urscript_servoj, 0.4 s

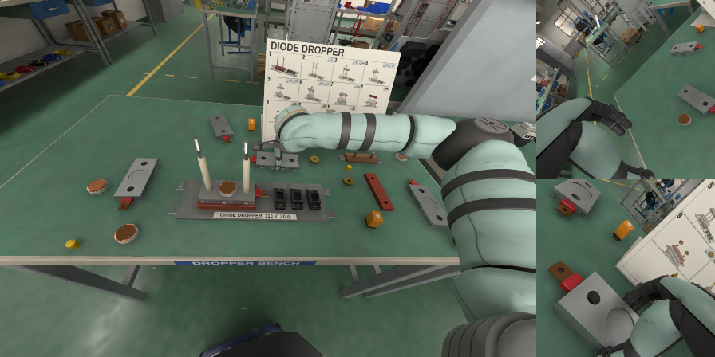R joints 97 68 -79 110 83 -92 116, 605 -206 14, 0 0 -100, 95 -30 0, 52, tips 13 6 105, 20 71 105, 5 71 105. L joints 125 107 -64 103 143 -109 54, 468 372 321, 0 -1 -100, -98 21 0, 53, tips 13 -7 104, 20 -72 105, 6 -72 105. Torso joints 119. Base. Camera 236 -26 395, 60 -26 -76, -29 -95 9
servoj([1.6974, 1.1824, -1.3736, 1.9189, 1.4491, -1.6127, 2.0232]) # right
rq_move(90) # right
set_thumb([0.013, 0.006, 0.105]) # right
set_index([0.020, 0.071, 0.105]) # right
set_middle([0.005, 0.071, 0.105]) # right
servoj([2.1827, 1.8693, -1.1126, 1.7898, 2.4904, -1.9100, 0.9362]) # left
rq_move(87) # left
set_thumb([0.013, -0.007, 0.104]) # left
set_index([0.020, -0.072, 0.105]) # left
set_middle([0.006, -0.072, 0.105]) # left
set_torso([0.119])
set_base([0.000, 0.000, 0.0000])

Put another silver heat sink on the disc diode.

servoj([1.7394, 1.1952, -1.3589, 1.9245, 1.5111, -1.6493, 2.0179]) # right
rq_move(137) # right
set_thumb([0.015, 0.037, 0.099]) # right
set_index([0.019, 0.054, 0.103]) # right
set_middle([0.005, 0.055, 0.101]) # right
servoj([2.1829, 1.8710, -1.1122, 1.7912, 2.4913, -1.9101, 0.9363]) # left
rq_move(86) # left
set_index([0.020, -0.073, 0.105]) # left
set_middle([0.006, -0.073, 0.105]) # left
